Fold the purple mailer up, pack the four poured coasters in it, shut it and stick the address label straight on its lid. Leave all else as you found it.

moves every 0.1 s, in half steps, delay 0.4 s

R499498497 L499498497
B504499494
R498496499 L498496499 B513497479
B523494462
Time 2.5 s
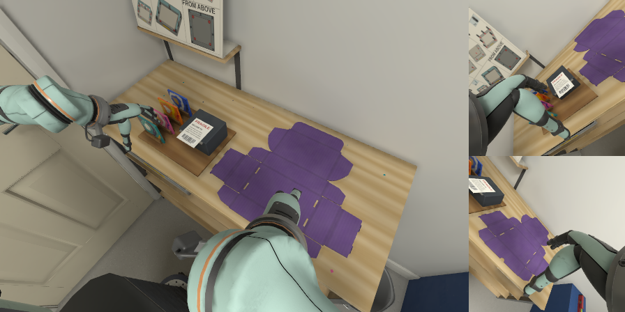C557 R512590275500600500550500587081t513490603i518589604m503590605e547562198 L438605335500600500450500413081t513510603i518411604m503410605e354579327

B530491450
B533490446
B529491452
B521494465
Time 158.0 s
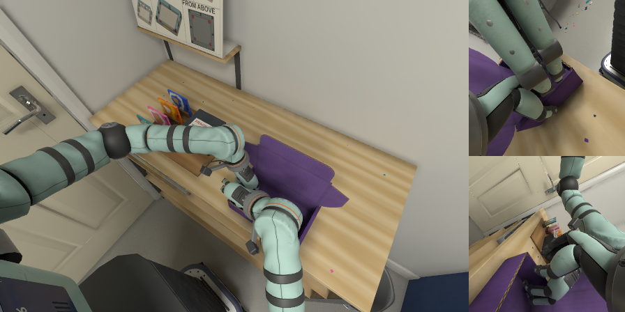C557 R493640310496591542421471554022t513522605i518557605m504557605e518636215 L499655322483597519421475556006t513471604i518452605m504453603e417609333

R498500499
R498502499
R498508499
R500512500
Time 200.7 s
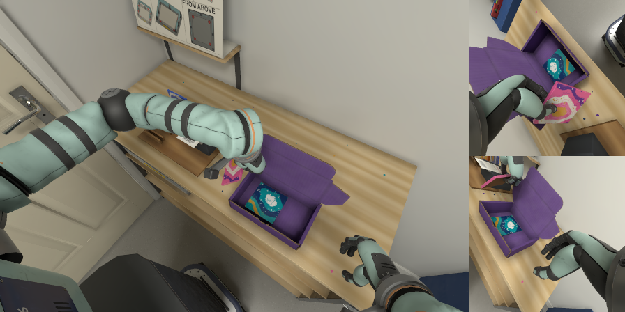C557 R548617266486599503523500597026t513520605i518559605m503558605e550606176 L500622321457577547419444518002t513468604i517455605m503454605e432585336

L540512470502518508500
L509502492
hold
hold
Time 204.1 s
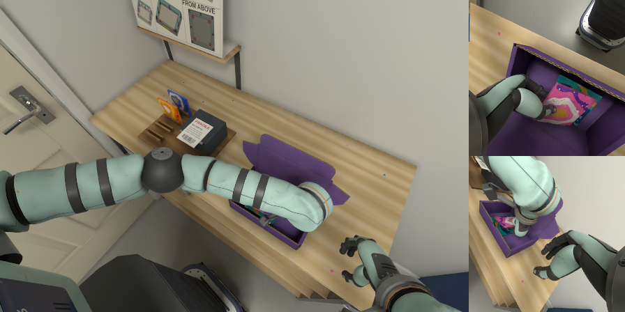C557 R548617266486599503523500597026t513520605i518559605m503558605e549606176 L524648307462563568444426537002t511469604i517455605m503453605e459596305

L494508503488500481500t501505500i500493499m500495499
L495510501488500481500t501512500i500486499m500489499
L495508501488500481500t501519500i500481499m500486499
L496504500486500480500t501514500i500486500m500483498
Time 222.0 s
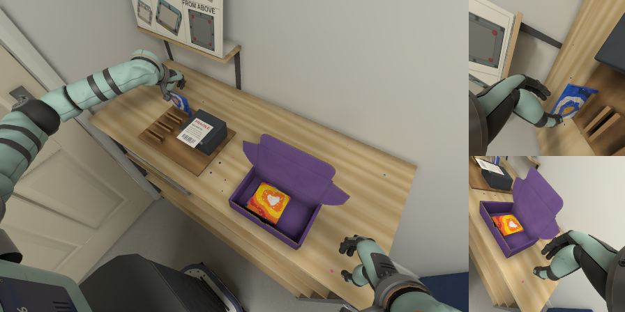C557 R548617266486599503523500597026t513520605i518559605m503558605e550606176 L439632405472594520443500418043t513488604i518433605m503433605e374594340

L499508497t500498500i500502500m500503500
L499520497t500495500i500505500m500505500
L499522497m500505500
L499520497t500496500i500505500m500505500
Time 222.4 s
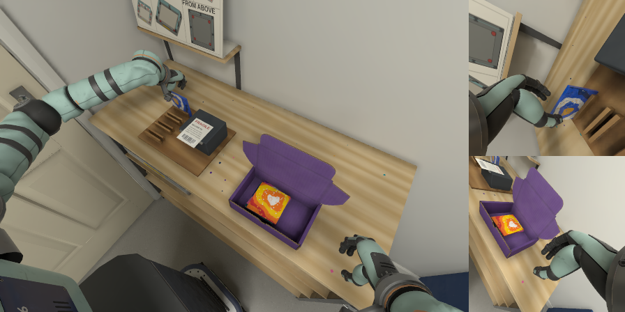C557 R548617266486599503523500597026t513520605i518559605m503558605e550606176 L439632405471594520443500418043t513488604i518433605m503433605e374595340

L499516497t500496500i500504500m500505500
L499510497t500496500i500504500m500505500
L498506499t500496500i500504500m500506500
L498504499t500496500i500504500m500506500
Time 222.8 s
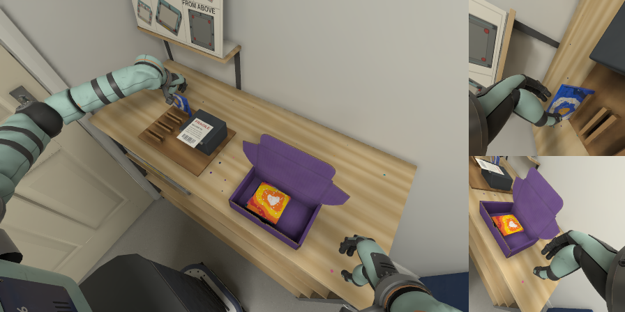C557 R548617266486599503523500597026t513520605i518559605m503558605e550606176 L439636405471594519443500418035t513485604i517437605m503437605e374596340

Lt500496500i500504500m500506500
L499498497t500496500i500504500m500506500
L499498497t500495500i500504500m500506500
Li500504500m500506500
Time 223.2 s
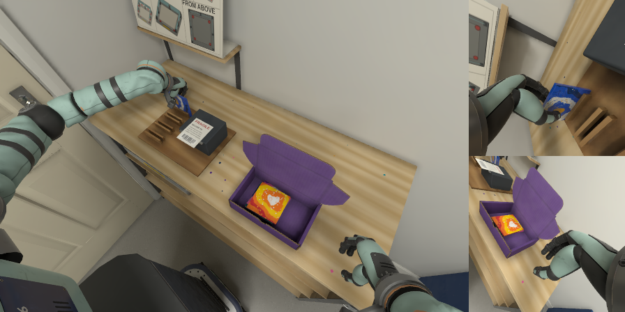C557 R548617266486599503523500597026t513520605i518559605m503558605e550606176 L439639405471594520443500418026t513481605i517441605m503443606e374598339

Lt499495500i500504500m500506500
Lt499495500i500504500m500506499
Lt500495500i500504500
Lt500499500i500505500m500501499
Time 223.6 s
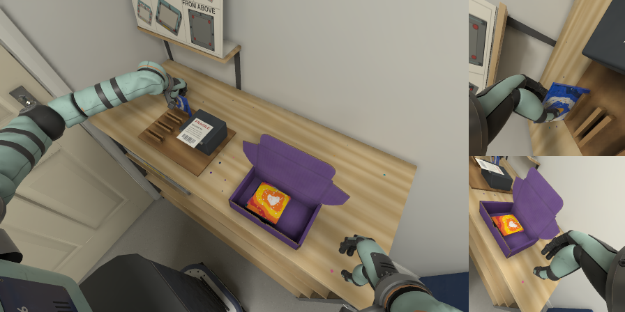C557 R548617266486599503523500597026t513520605i518559605m503558605e550606176 L439640405471594520443500418016t513476605i517446605m503450606e374598339

L499492497i500505500
L499486497t500500499i500505500
L498470499t500497499
L499452497t501487496i500505497m500504498
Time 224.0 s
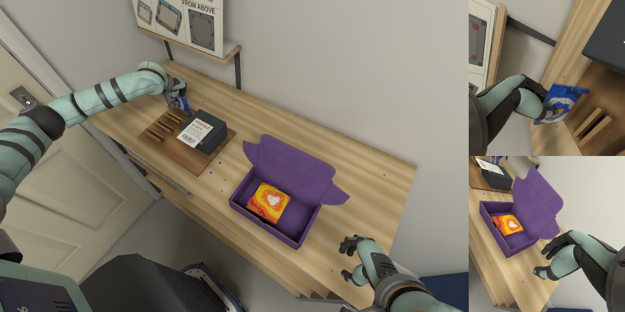C557 R548617266486599503523500597026t513520605i518559605m503558605e550606176 L439640405471594520443500418006t513472605i517451605m503455606e375598339

L497426489497504501500t502477491i499511494m501507496
L496410479496512502500t503472487i499515491m501510495
L493422464494522506500t503474488
L495444449491530508500i499516492
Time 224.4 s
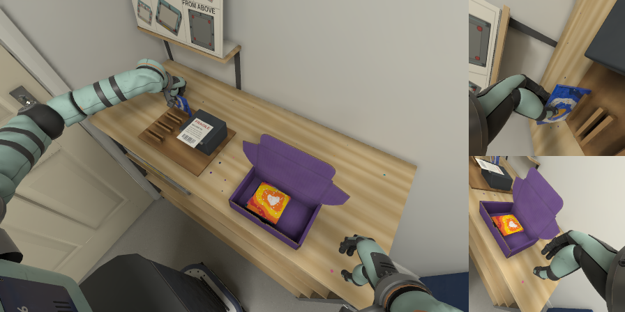C557 R548617266486599503523500597026t513520605i518559605m503558605e550606176 L439637405472594519443500418006t513473605i518455606m503455605e374597339

L509460436490534510500
L526472425490534513500
L543486416492532514500
R501498498 L558494411492530514500
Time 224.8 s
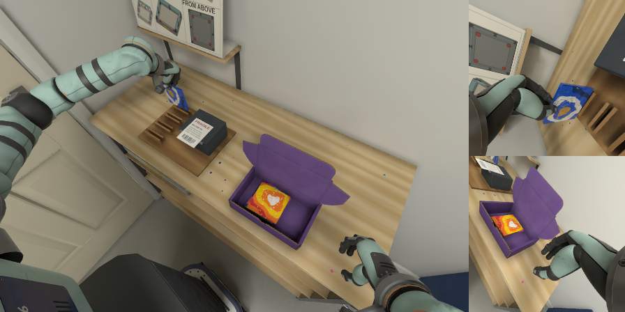C557 R548617266486599503523500597026t513520605i518559605m503558605e550606176 L439621401471594520436496424001t513469604i517455605m504456605e371589341

L563496409493530512500
L563498409493530512500
L563500409493528512500
L563498409493528512500
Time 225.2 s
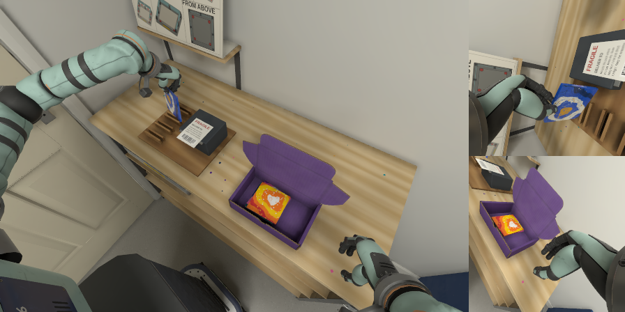C557 R548617266486599503523500597026t513520605i518559605m503558605e550606176 L444615385468592522419485443002t514469604i520456605m505456605e370585341

L561498408494530510500
L561498408496530511500
L562498411495528513500e585504500
L565500415495528513500
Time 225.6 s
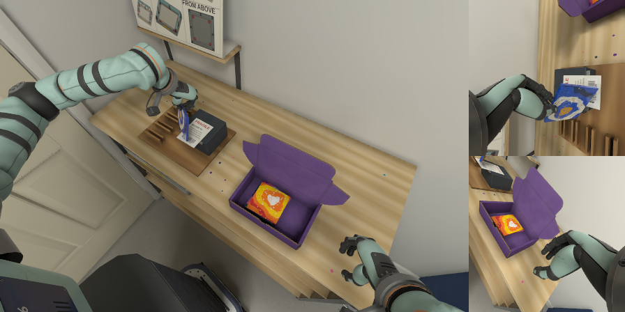C557 R548617266486599503523500597026t513520605i518559605m503558605e550606176 L458616366464590525411475463002t514469604i520456605m505456605e381585344

L570506418497530514500
L572510422498530515500
L578512427500530516500e606508471
L582516434502530517500e608512460
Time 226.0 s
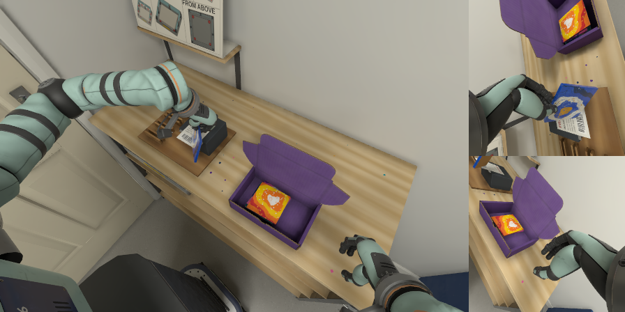C557 R548617266486599503523500597026t513520605i518559605m503558605e549606176 L472616346462587531408465485002t514469604i520456605m505456605e398585345

L581520438503532518500e605510449
L582522441505532519500e599510439
L582522441506530517500m499511494e596510428
L582522441504530516500e592510419
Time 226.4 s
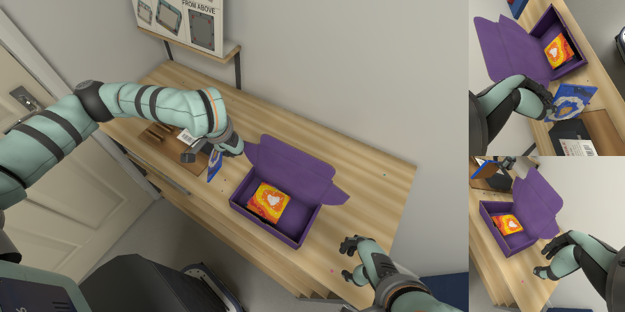C557 R548617266486599503523500597026t513520605i518559605m503558605e549606176 L489618329459582539412453506002t514469604i520456605m505456605e420585341

L583522444504532516500
L576520447504530516500
L544510467502518508500
L510502490
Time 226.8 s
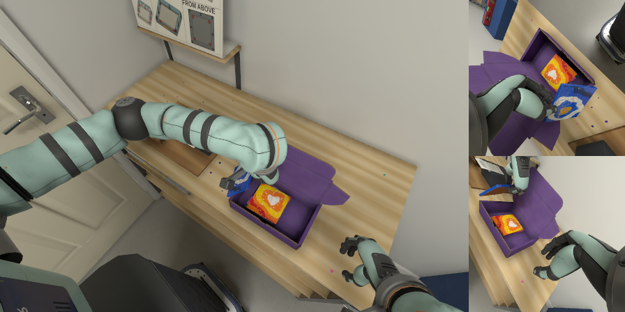C557 R548617266486599503523500597026t513520605i518559605m503558605e549606176 L508624316457574552424439524001t514469604i520456605m503456605e443586328

hold
hold
L496496502500500500500
hold
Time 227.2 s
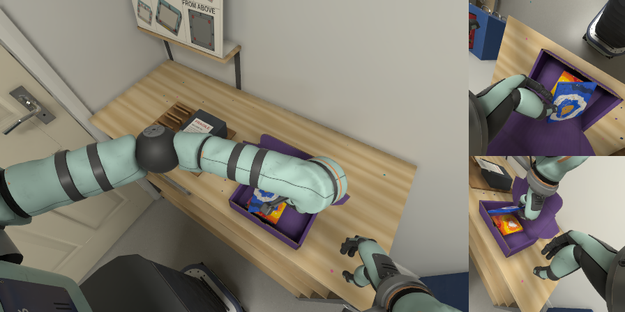C557 R548617266486599503523500597026t513520605i518559605m503558605e550606176 L524628305460567562438430535000t515469604i520455605m501458604e459586310

L496494502499504497500
L491488508497508489500
L488486514494510483500t500475488i497517491
L485488514491512479500
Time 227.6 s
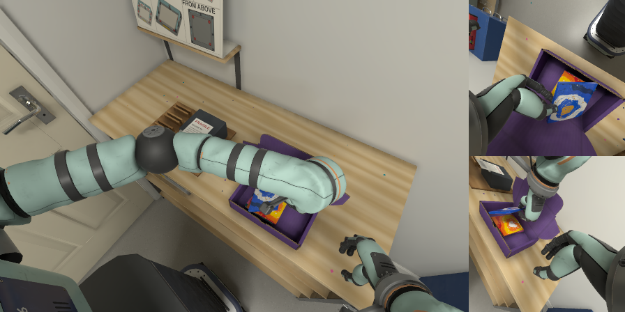C557 R548617266486599503523500597026t513520605i518559605m503558605e549606176 L524628306461568562437431536000t515469604i520455605m501458604e459586310

L484492512491514476500
L484500507492514474500
L483508506492514474500
L481516505491516476500
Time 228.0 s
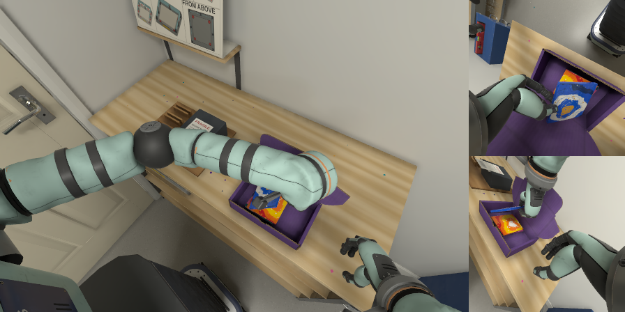C557 R548617266486599503523500597026t513520605i518559605m503558605e550606176 L523627307469572562435436541000t515469604i519455605m501458604e455588315

L478518506492514477500t499476489
L478514506495512481500
L485510503495508488500
L493508501t498476489
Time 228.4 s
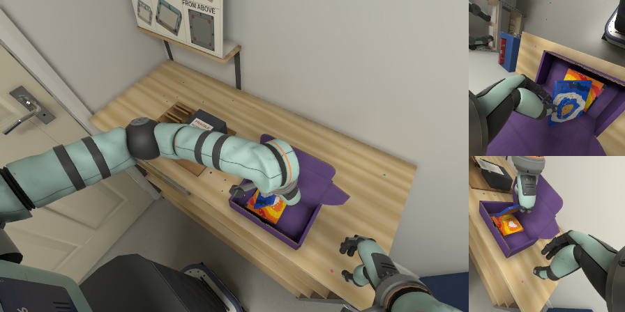C557 R548617266486599503523500597026t513520605i518559605m503558605e549606176 L521627309491580559429453552000t515469604i516455605m502459604e444595324

L496506500
L498500499500500500500
hold
Lt497476489
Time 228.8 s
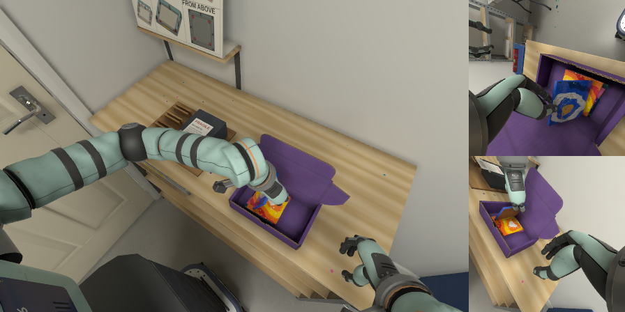C557 R548617266486599503523500597026t513520605i518559605m503558605e549606176 L518631310508583555428466561000t515469604i516455605m502459604e434604327

hold
hold
hold
L495496501
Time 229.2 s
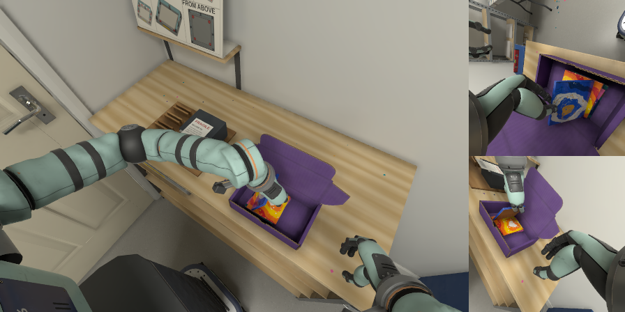C557 R548617266486599503523500597026t513520605i518559605m503558605e549606176 L518633310508583555428466561000t514469604i516455605m502459604e434605327

hold
hold
hold
L494494499496494502500t498487495i501509496m502504498
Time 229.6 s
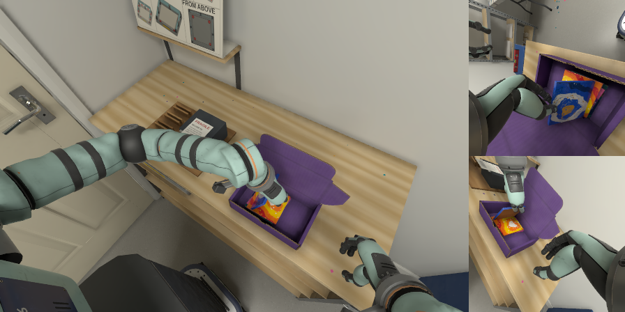C557 R548617266486599503523500597026t513520605i518559605m503558605e549606176 L518633310508583555428466561000t514469604i516455605m502459604e434605327

L491492500492488507500t500500499i500501500m500501500
L492498502492484509500t500501500i500499500m500499500
L492508502491484511500t500502500i499499500m499498500
L492514502495486513500t500502500i499498499m499497500
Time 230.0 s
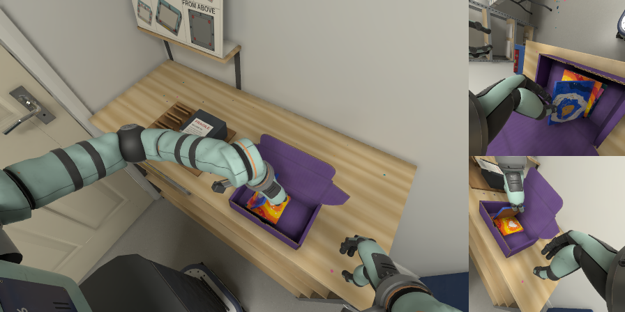C557 R548617266486599503523500597026t513520605i518559605m503558605e549606176 L518633310508583555428466561000t514469604i516455605m502459604e433605327

L494516503499490513500t500502500i499498500m499496500
L497512501506494517500t499508500i500491500m499487500
L502508497513498521500t499513500i501486500m499482501
L509504492515500522500t499516500i501482500m501483501
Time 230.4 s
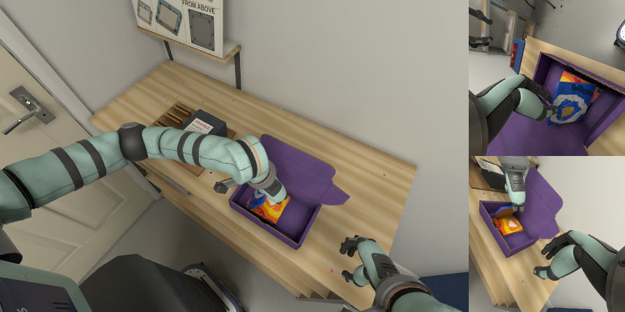C557 R548617266486599503523500597026t513520605i518559605m503558605e549606176 L516633311496586550424465555003t514471604i516453605m502458604e435603327

L513502489517500523500t500511501i502484500m501486501
L513504489517500526500t500506500i502491500m503492500
L513506489518500524500i501499500m502496500
L511508488515500518500i500503500
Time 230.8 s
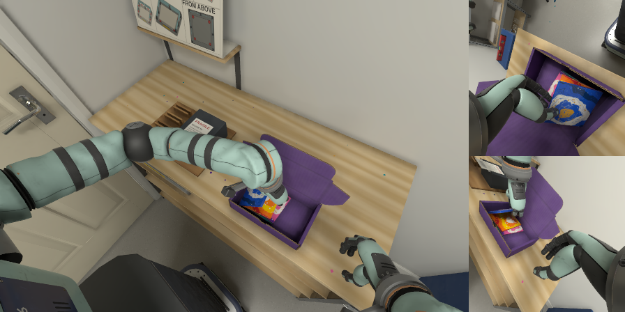C557 R548617266486599503523500597026t513520605i518559605m503558605e549606176 L516637311482583553427452549020t513477604i516445605m500447604e441600325

L508510491509500512500i500503500
L507514492
L506516494
L503514495497500494500
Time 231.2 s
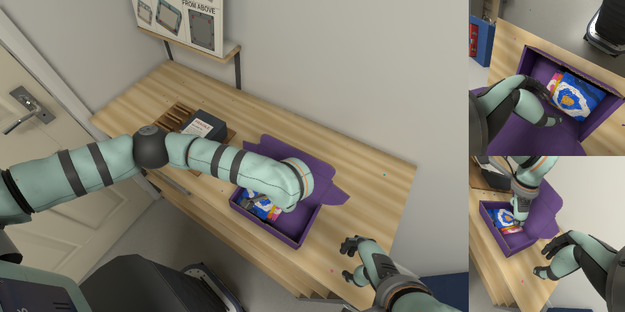C557 R548617266486599503523500597026t513520605i518559605m503558605e549606176 L519638309467570563438433542044t513488604i518430605m503434605e452594316

L499514497493500489500
L497514501490502485500
L496514500489502482500
L496514500488500481500
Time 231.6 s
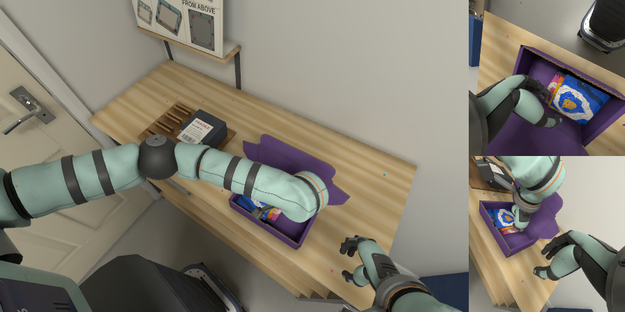C557 R548617266486599503523500597026t513520605i518559605m503558605e550606176 L521642307463565566442428539043t513488604i518433605m503433605e456594310

L496514500488500481500
L498512499488500481500
L501510498488500481500
L505506496486500480500
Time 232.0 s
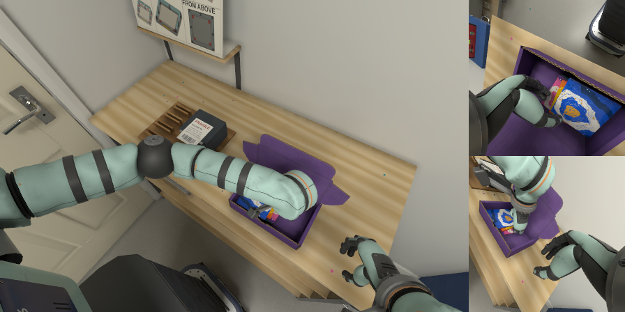C557 R548617266486599503523500597026t513520605i518559605m503558605e549606176 L522646307471573562436437544043t513488604i518433605m503433605e452598314

L507502492488500481500
L510502490488500484500
L513502489488500484500
L514498487492500486500
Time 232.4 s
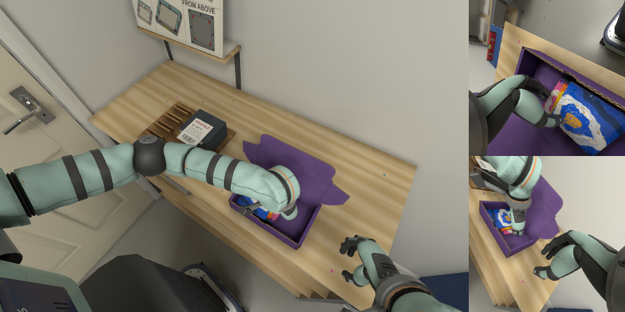C557 R548617266486599503523500597026t513520605i518559605m503558605e549606176 L523650306483583553427454549043t513488604i518433605m503433605e444605318

L513494489493500489500
L506480494493500489500
L497462498494498490500e492502507
L487442502494486490500
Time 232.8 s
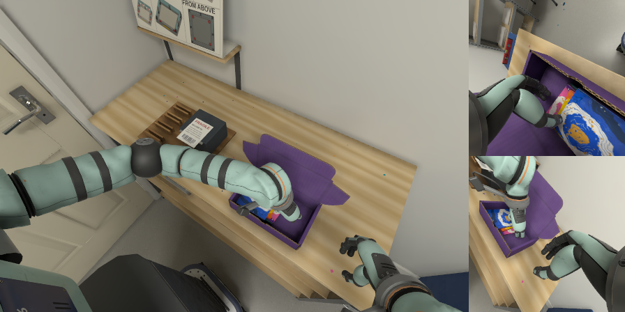C557 R548617266486599503523500597026t513520605i518559605m503558605e549606176 L526651304493589546422466553043t513488604i518433605m503433605e442607318

L478430506493474489500
L468436512489470491500
L460450518487470495500
L458462522485470494500
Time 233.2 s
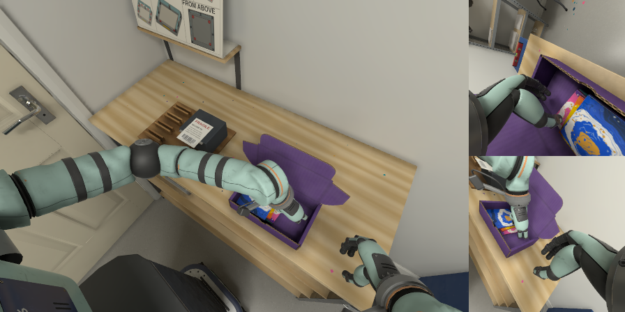C557 R548617266486599503523500597026t513520605i518559605m503558605e549606176 L528647302500591541419476554043t513488604i518433605m503433605e441608319

L454470524484470496500
L451472525483472497500
L454472524484470496500
L454472524486470497500
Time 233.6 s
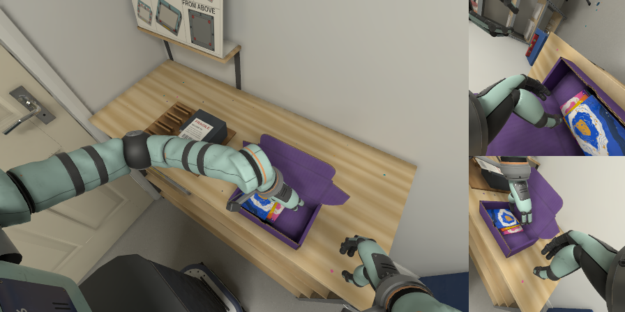C557 R548617266486599503523500597026t513520605i518559605m503558605e549606176 L521633305498595532407486534043t513488604i518433605m503433605e433607326

L453472526485472498500
L451472525483470497500
L451472525483470497500
L451472525484470496500e458496517
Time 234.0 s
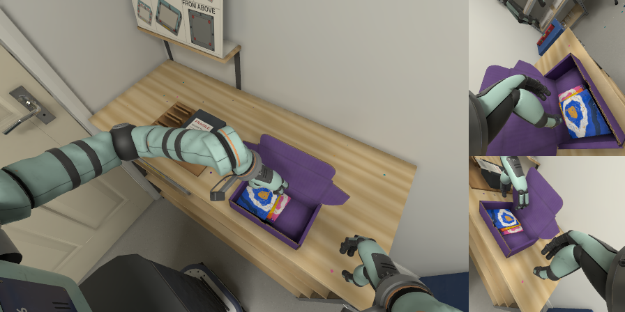C557 R548617266486599503523500597026t513520605i518559605m503558605e549606176 L511627310496598519401493513043t513488604i518433605m503433605e424606332

L455474523486472497500
L472484512491484500500
hold
L500498500500500500500
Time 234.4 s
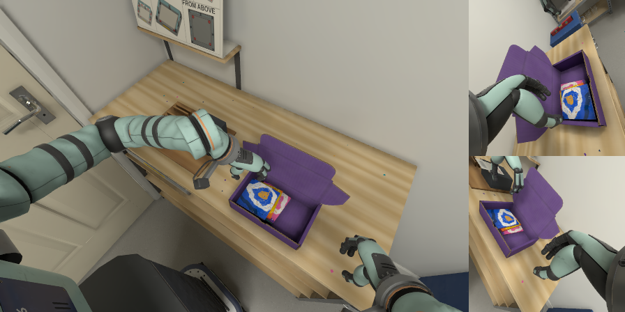C557 R548617266486599503523500597026t513520605i518559605m503558605e549606176 L502622315495600507400496494043t513488604i518433605m503433605e416605336

hold
L498500499501502498500
L507512495503514495500
L519524490503528490500
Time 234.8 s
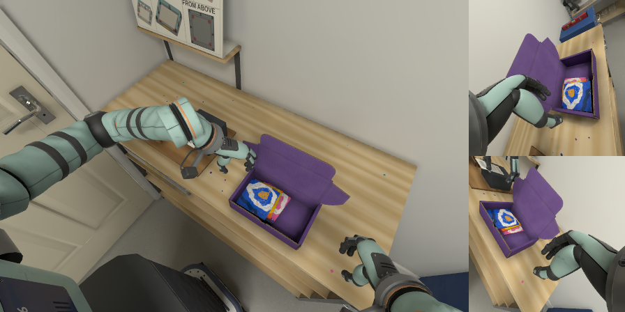C557 R548617266486599503523500597026t513520605i518559605m503558605e550606176 L495619318496600500402496481043t513488604i518433605m503433605e411604338

L523530488505534487500
L523530488505534487500
L523530488505534487500
L522532490505534487500
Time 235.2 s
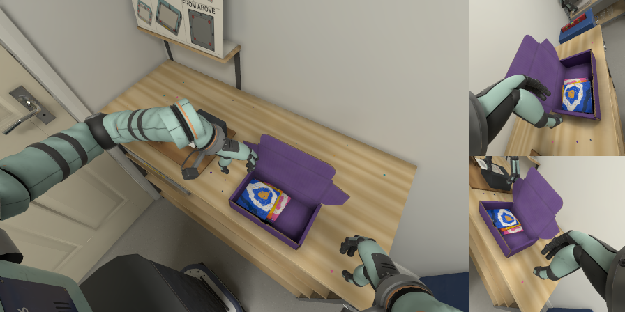C557 R548617266486599503523500597026t513520605i518559605m503558605e550606176 L497621318498600501401498485043t513488604i518433605m503433605e411606337

L522532490505534487500
L522532490505532487500
L523540488505532487500
L522552490505530487500e506532469
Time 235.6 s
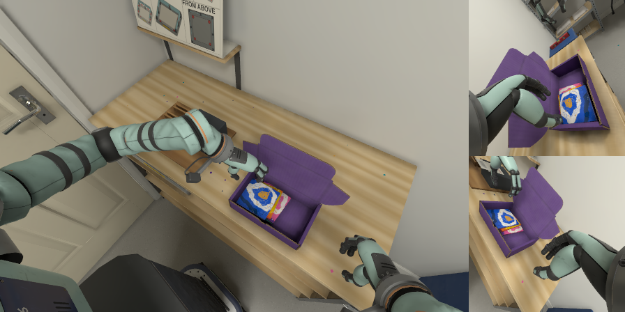C557 R548617266486599503523500597026t513520605i518559605m503558605e550606176 L503628315508600503401508512043t513488604i518433605m503433605e410614332

L513560494503520490500e500534468
L502562497502508497500e494530474
L498546499501502498500
L498522499
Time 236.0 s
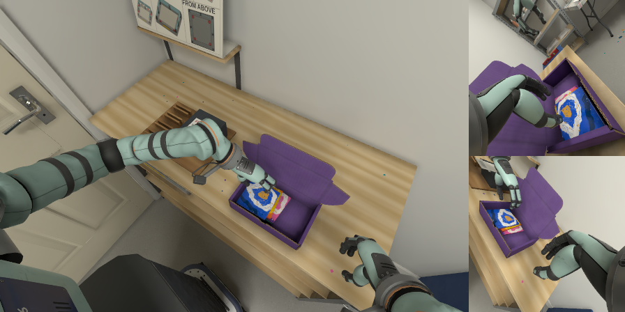C557 R548617266486599503523500597026t513520605i518559605m503558605e550606176 L509636313519598504408516537043t513488604i518433605m503433605e411620328

L507508495
L518506492
L526506492t501498501
L526500492t502497501
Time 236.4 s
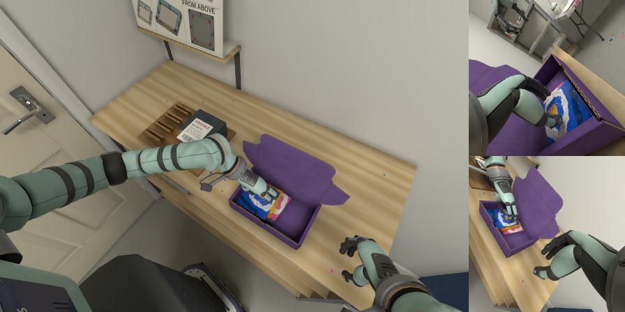C557 R548617266486599503523500597026t513520605i518559605m503558605e549606176 L511649312523597503413519546043t512488604i518433605m503433605e411626322

L515468495t502496501
L500432500498496499500t502495500
L481422505497484505500t500499500
L467434509497474510500
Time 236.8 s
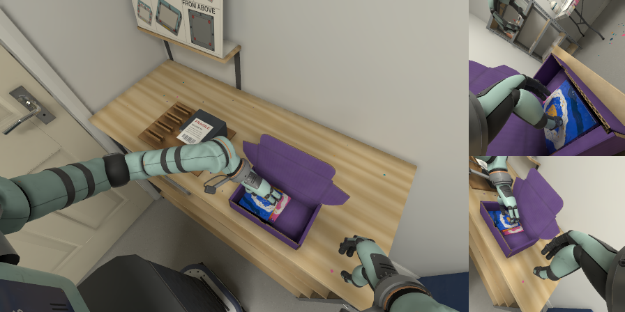C557 R548617266486599503523500597026t513520605i518559605m503558605e549606176 L514649311523597504413519546046t511491604i518433605m503433605e414625321

L465448512494468510500
L467460513493466512500e491484516
L469466514495466513500
L469466514495466513500
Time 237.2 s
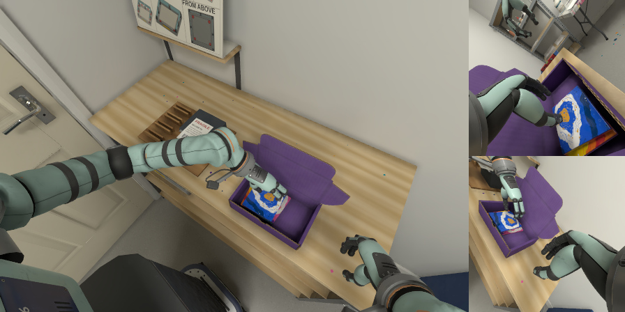C557 R548617266486599503523500597026t513520605i518559605m503558605e550606176 L515639311520598504410517540042t513487605i518433605m503433605e416621325

L466466515495466513500
L464466514495466513500
L465466512495466513500
L468468512495468513500
